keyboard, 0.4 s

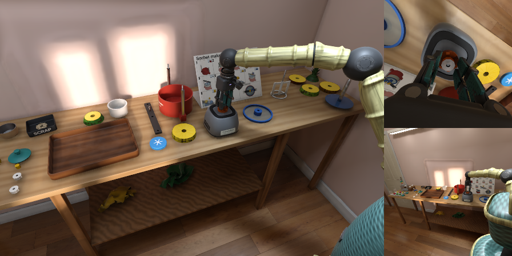R 166 659 974, -1 100 1, -84 0 -54, 38. Base. Camera 816, 1 65 76, 100 -2 0

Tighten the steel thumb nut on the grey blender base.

> s1 i1 q48
